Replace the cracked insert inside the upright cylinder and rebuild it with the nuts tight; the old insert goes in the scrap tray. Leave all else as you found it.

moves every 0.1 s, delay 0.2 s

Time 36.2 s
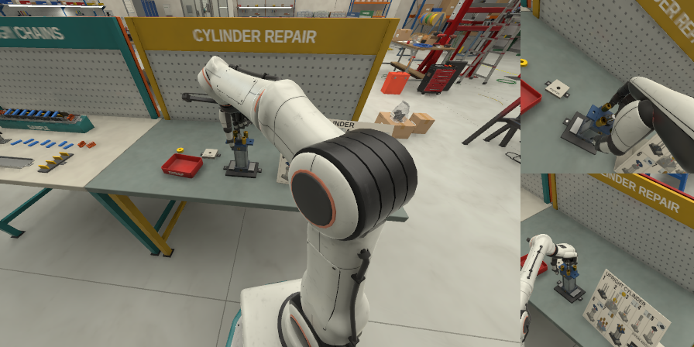C543 R471596409502600502513498599053t521518676i519623677m509562605r486557594l470555585e523534282

R518499524i500499500
R531499507i500501500
R537497496
R541498496t489505500i500501500
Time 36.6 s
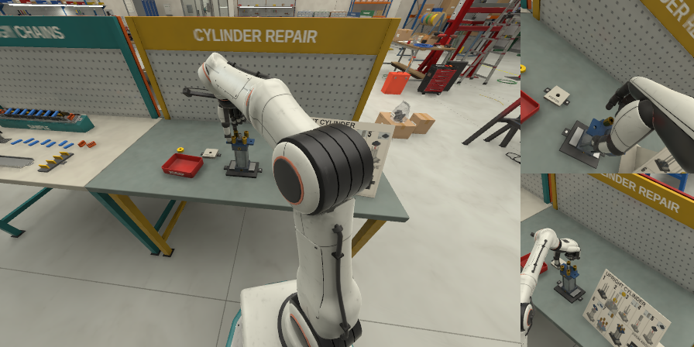C543 R472597417501600500512500599051t528515677i522613678m509562605r486557594l470555585e519537292

R541499498t489511500i500501500
R535500494t497504500
R523500479t488508500
R506499467t491512499
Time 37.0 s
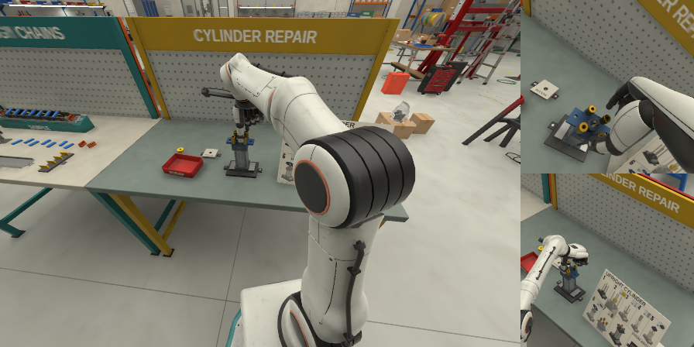C543 R486596416500600501513499599057t530510677i522614678m509562605r486557594l470555585e525534286

R484498474t500502500
R471499491t502499500
R466500502t503498500
R461500503i504493500
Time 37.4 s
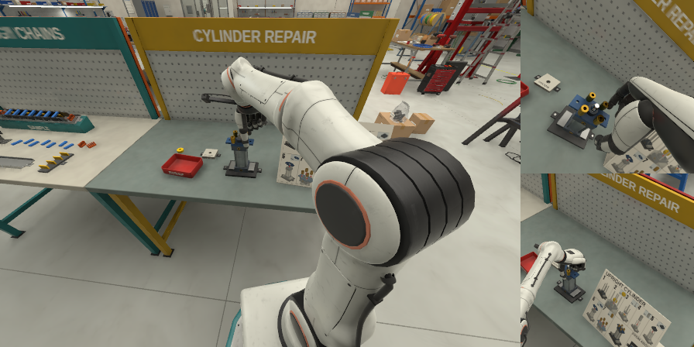C543 R484596407501600502513498599050t519520676i518621678m509562605r486557594l470555585e527532277

R463500501t501499500i502490500
R468499505i500498500
R478499519i503492500
R497499532i502490500
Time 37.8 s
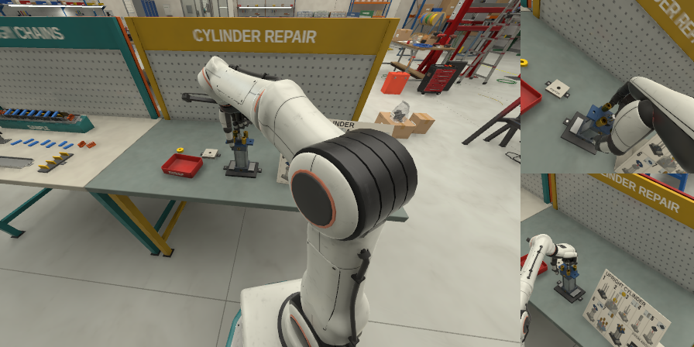C543 R471596409502600502513498599053t521518676i519623677m509562605r486557594l470555585e523534282

R518499525i500498500
R531499507i500501500
R537498496
R542499496t488505500
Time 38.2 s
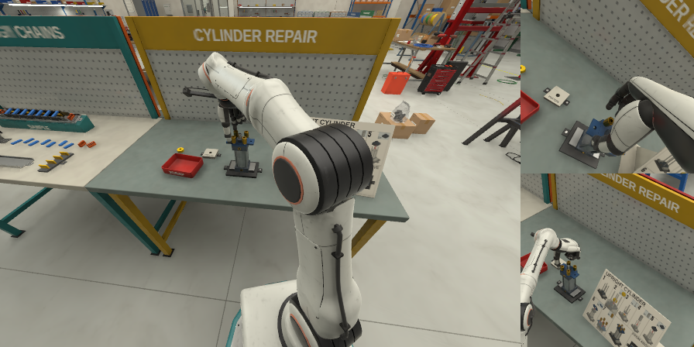C543 R472597418501600500512500599050t528516677i522613678m509562605r486557594l470555585e519537292

R542499498t487512500
R534499493t496505500
R523499480t487509499
R509499469t490513499
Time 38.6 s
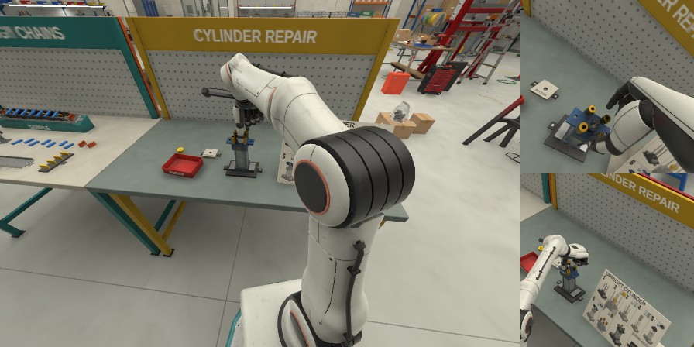C543 R486596416500600501513499599057t531510677i522614678m509562605r486557594l470555585e525534286

R499499475t500502500
R499499490t503498500
hold
Rt502498500
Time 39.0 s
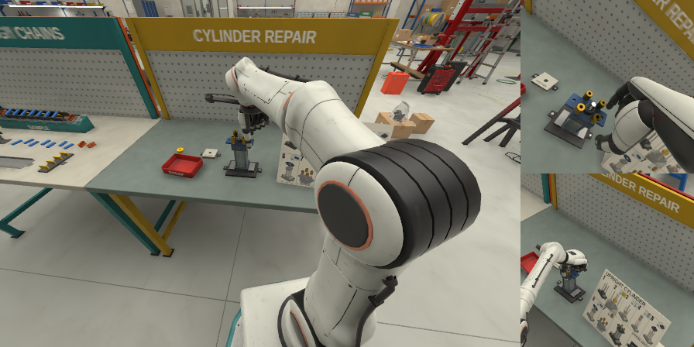C543 R489596407501600502512498599046t519520676i522614678m509562605r486557594l470555585e529532275

R498499499
R486499499
R473499499
R466499501
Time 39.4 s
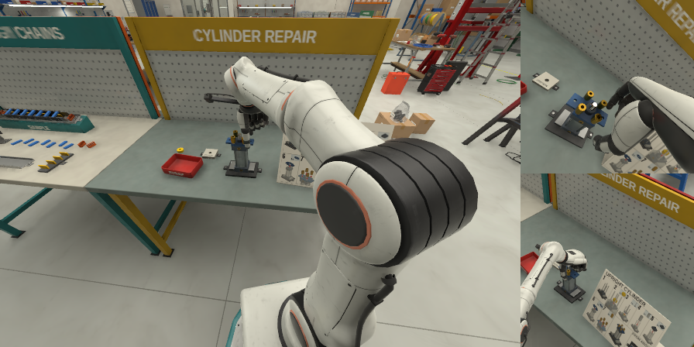C543 R488596407501600501512499599048t521518676i522614678m509562605r486557594l470555585e528532276

R462500501
R463500501i502490501
R468499505i500498500
R478499519i504492501
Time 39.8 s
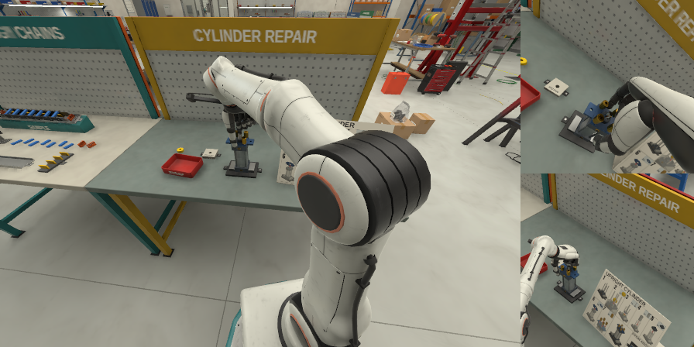C543 R475596408502600501513498599050t521518676i519618677m509562605r486557594l470555585e524533281

R497500532i502490500
R518499525i500499500
R531499507
R538497496i500502500
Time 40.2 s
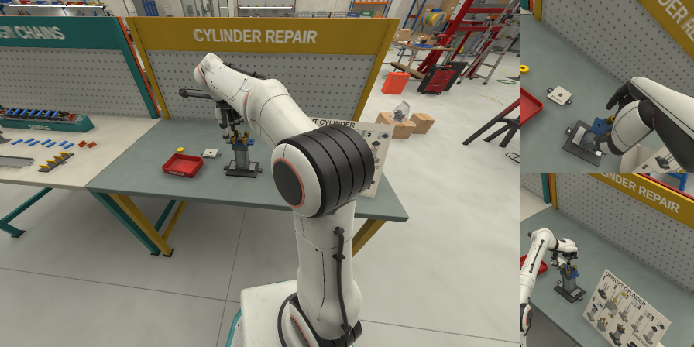C543 R470597418501600500512500599049t524517677i522613678m509562605r486557594l470555585e519537292

R542498496t488505500i500501500
R542499498t487511500
R534500493t496504500
R524500479t488508499
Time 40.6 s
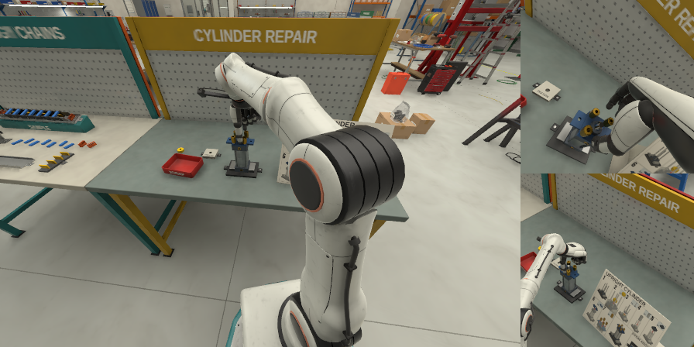C543 R483596417500600501513499599053t527514677i522614678m509562605r486557594l470555585e523535287

R506499467t490512499
R484498474t500502500
R471499491t503499500
R466500502
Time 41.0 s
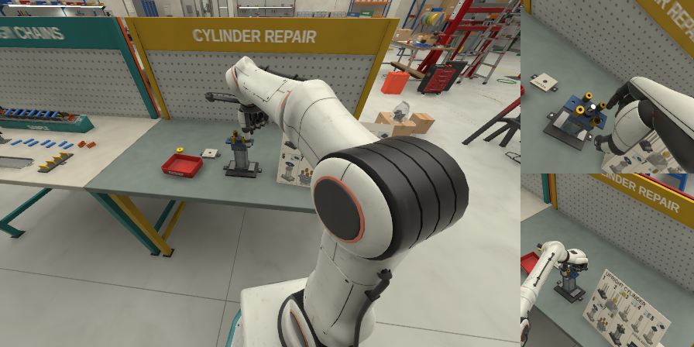C543 R488596407500600502512498599046t518520676i521614678m509562605r486557594l470555585e528532277

R462501503
R463501502t501499500i502492500
R469499505i500498500
R480500519
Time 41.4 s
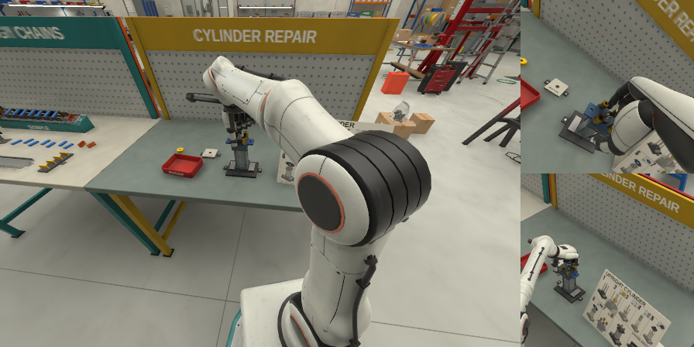C543 R475596408502600502513498599049t521519676i520617678m509562605r486557594l470555585e524533281

R498500532i501492500
R519500525i500499500
R531499507i500501500
R537497496t496501500
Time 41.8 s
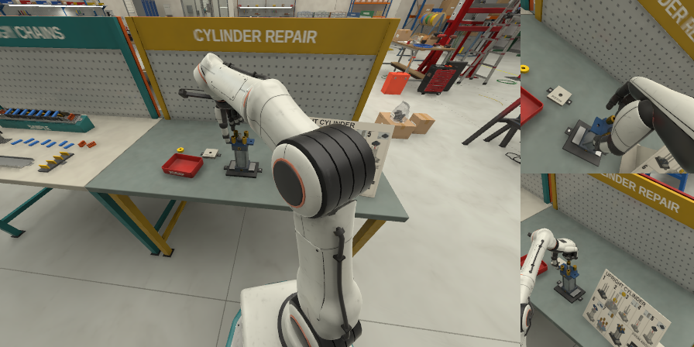C543 R469597417502600501512499599048t522518676i522613678m509562605r486557594l470556585e519536290

R540499496t489505500
R540500498t492510500
R534499494t496504500
R523500479t489507500
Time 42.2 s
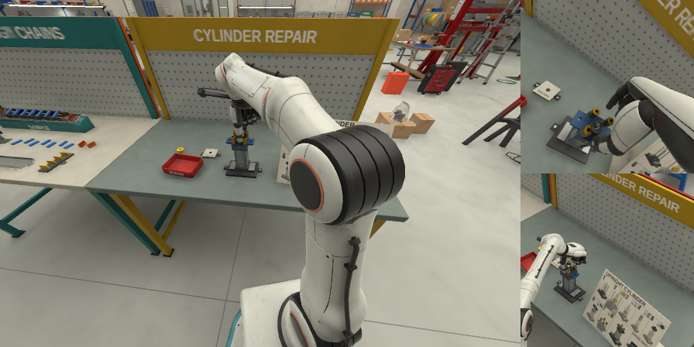C543 R483596416500600501512499599052t527515677i521614678m509562605r486557594l470555585e523535287

R505500466t494510499
R484498473t501501500
R471499491t502499500
R466501503t503498500
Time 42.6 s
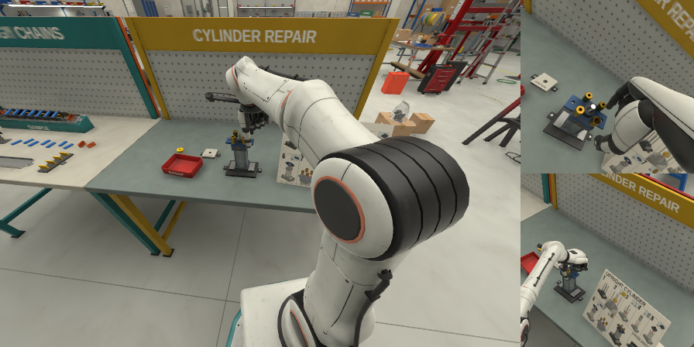C543 R488596407500600502512498599046t518520676i521614678m509562605r486557594l470555585e528532277

R461501504
R462501502t501499500i503492500
R468499505i500498500
R479500519i503492500
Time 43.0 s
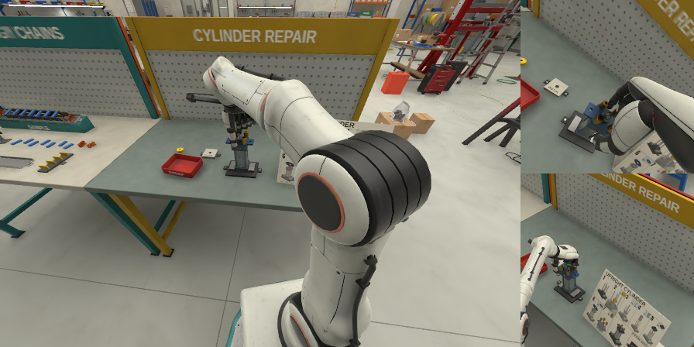C543 R475596408502600502513498599050t521519676i520618678m509562605r486557594l470555585e524533281

R499500532i501492500
R519499525i500499500
R531498507i500501500
R538497496
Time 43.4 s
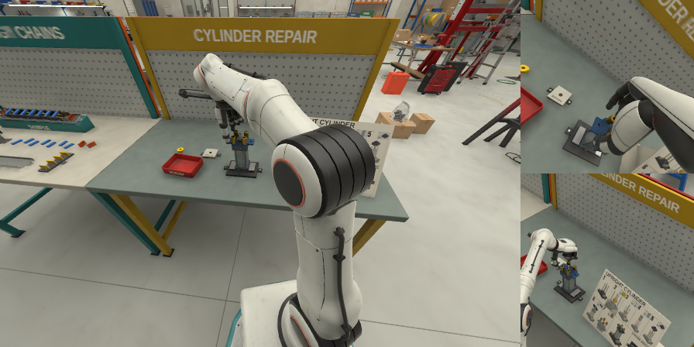C543 R469597417502600501512499599048t522518676i522613678m509562605r486557594l470556585e519536290

R541499496t491507500
R539500498t494509500
R534499494t497503500
R523501480t489506500
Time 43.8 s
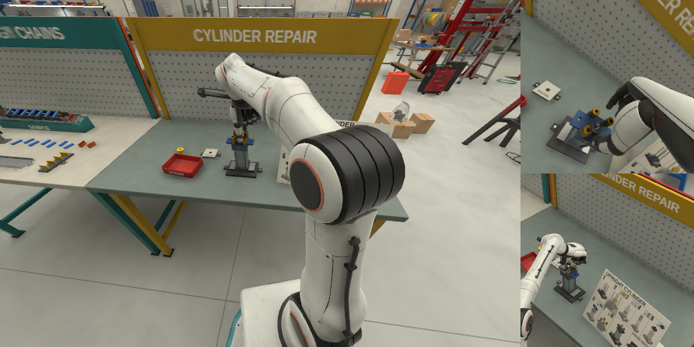C543 R483596416500600501512499599051t527515677i522614678m509562605r486557594l470555585e523535287

R511500469t485509499
R500498475t498502500
R499499489t502499500
hold
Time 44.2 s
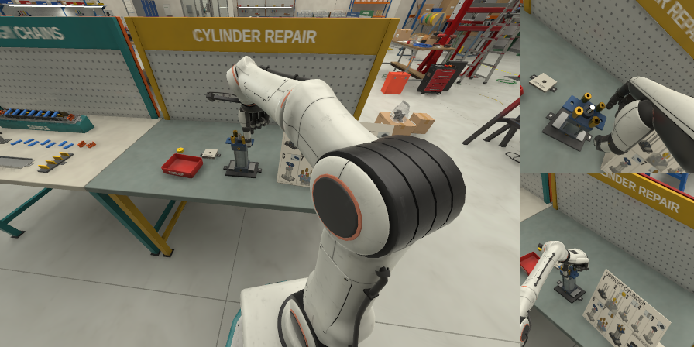C543 R490596408500600502512498599047t519520676i522614678m509562605r486557594l470555585e528532278

hold
R504490503
R506482507
R504483507500498500500
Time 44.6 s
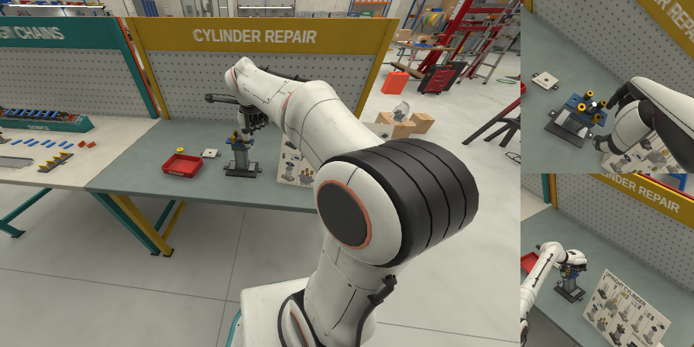C543 R490596407501600501512499599048t521519677i522614678m509562605r486557594l470555585e529532276

R501488505500495500500
R496492502501491500500
R493494500501488501500t500503500i499497500
R490495499501485501500t501506500i500495500
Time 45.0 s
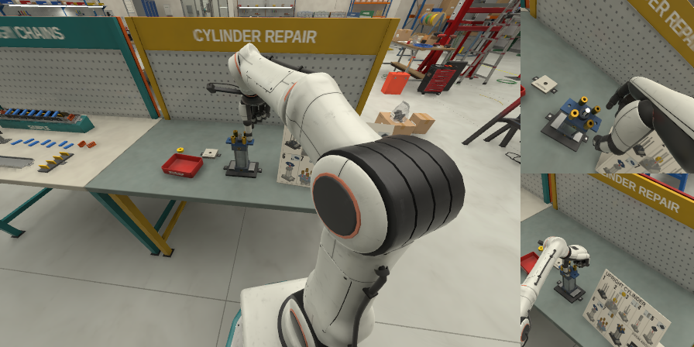C543 R490590410501600501507498600048t521519677i522614678m509562605r486557594l470555585e528532278

R489496499502484501500t501521497i501480498m500500497r500501497l501500497
R488497499502483501500t500505500i500496500m500501500r499500500l501500500
R488497499502483501500t500499500m500500501r500500501
R488498498501484501500i499508501l500500502
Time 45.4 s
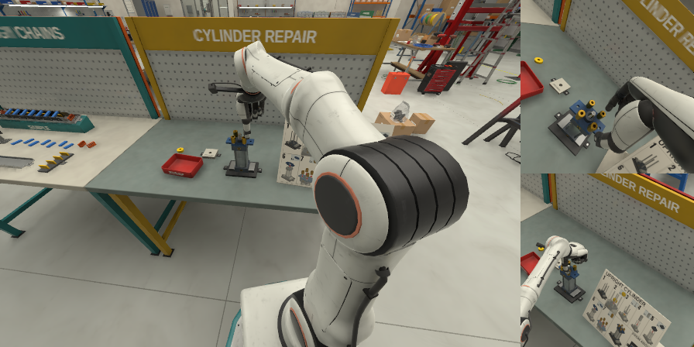C543 R485588410500600503484497599029t522531676i522602677m509562604r486557592l470556583e529532278

R488499498501484501500
R488500498501484501500
R489501497501485502500
R491502497500488502500
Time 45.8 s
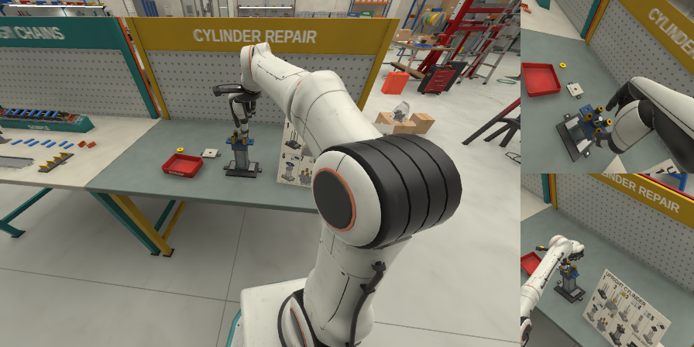C543 R480588410499600505459495591038t522525676i521608678m509562606r486557594l470556585e528532279

R493503497500492501500
hold
hold
R501499499500500501500
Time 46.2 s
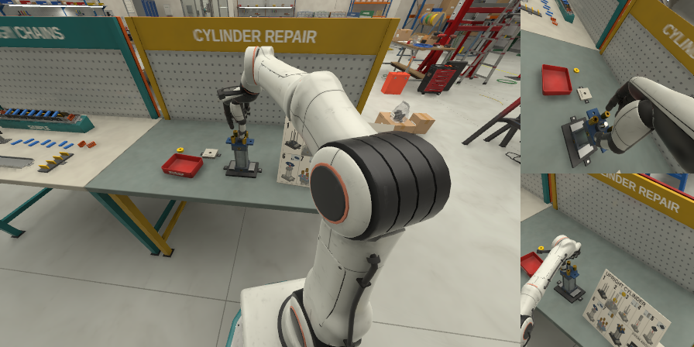C543 R476589409498600505445494584038t522525676i521608678m509562606r486557594l470556585e528533281

hold
hold
R498506497t500506500i500495500
R494513495t500512500i500490500
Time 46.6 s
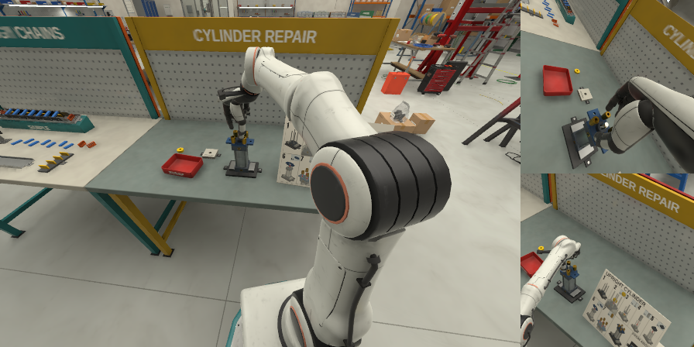C543 R475589409497600505445494584038t522525676i521608678m509562606r486557594l470556585e528533281

R493515495t500512500i500489500
R494513495t500511500i500489500
R497508496500500501500t499509500i500489500
Rt500509500i501489500
